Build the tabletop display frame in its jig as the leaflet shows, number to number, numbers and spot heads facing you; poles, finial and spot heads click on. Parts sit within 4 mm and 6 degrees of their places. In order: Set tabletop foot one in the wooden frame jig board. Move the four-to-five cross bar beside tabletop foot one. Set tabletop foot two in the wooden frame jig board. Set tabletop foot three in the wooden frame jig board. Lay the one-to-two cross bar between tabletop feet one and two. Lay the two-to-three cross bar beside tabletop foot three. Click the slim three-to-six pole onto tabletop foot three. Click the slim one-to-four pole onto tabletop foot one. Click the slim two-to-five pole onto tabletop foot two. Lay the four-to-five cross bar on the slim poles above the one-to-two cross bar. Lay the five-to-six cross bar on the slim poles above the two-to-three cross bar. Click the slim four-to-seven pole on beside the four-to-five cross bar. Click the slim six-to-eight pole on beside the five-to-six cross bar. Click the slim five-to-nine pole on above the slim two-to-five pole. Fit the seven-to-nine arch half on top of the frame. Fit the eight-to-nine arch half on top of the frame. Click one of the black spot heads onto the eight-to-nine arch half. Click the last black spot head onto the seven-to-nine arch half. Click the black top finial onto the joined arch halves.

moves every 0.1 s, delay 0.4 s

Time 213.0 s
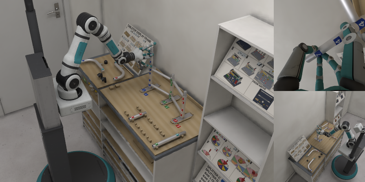C538 R524797741582515555445501583017t500480646i589471645m508512645r492513646l411471645e430704666

R500504499
R500505498
R500505498
R499505499m504475487r496472485
R499504499
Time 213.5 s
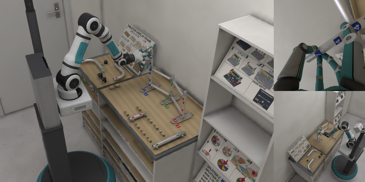C538 R524800741582515555445501583017t500480646i589471645m508512645r492513646l411471645e432705668

R499506498
R500507498
R500509499m506475488
R500499499500500501500
Rt500533476m486478482r517477480
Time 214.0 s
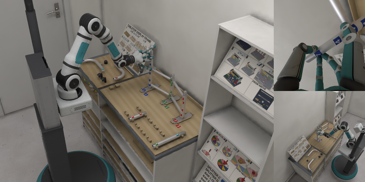C538 R524802741583514555445501583017t500479647i589471645m508512645r491512646l411471645e434706669

hold
hold
Rm487477481r513476480
hold
R499500499499500501500t500523487m491484489r509483489
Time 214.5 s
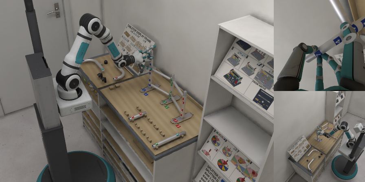C538 R524802741583514555445501583017t500480646i589471645m507513645r493513645l411471645e434707669

Rt500506497m498496498r502496498
R499500498499500502500t500499500m500501500r500501500
hold
R499499498m501501500r500501500
R497499497t500500499
R493498495t500497499i502499499m503503500r498503499l498500499
R488496491t500492499i510497495m508508500r493508499l489497494
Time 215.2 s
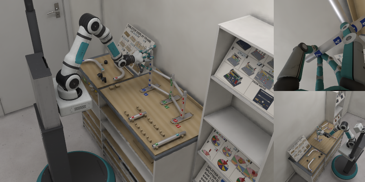C538 R524802741582517554445501583020t500477647i589471645m507514645r492514646l411471645e433706669

R483497485499501501500t500490500i516495491m510510501r490511500l487496492
R479502474496501505500t500489500m511511501r489511501l487496492
R479510464492500509500t500490500i514495490m509510501r491510501l488496492
R485519454488501515500t500494501i510497492r494506501l491497494
R491527449485502520500t500498501i507497494l492497494
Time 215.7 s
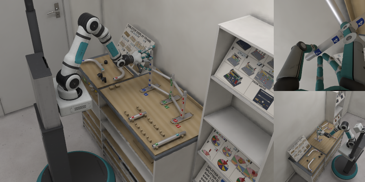C538 R521802739582517554445501583027t500474646i591471644m509517645r490517645l408470644e431704667

R495531448483502523500i504499496l495498496
R497531449482502524500t500501500i502499498
R498530450482502525500
R498526456484502523500
R499518470489501517500
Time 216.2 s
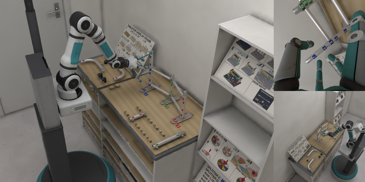C538 R513810719577543547446504584058t500462647i610464631m521530646r478530646l390465632e422698655

R500510483494500510500
R500507488496500507500
R501507487496501507500
R501507486495501507500
R500506487495500506500
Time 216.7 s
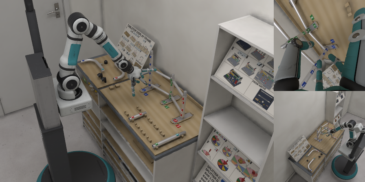C538 R511826696553580527446507584059t500462647i613463629m522530646r478530646l388463630e422696648

R500506487496500506500
R499509484495501509500
R499517472491501517500
R499526460487501524500
R500531454486502527500
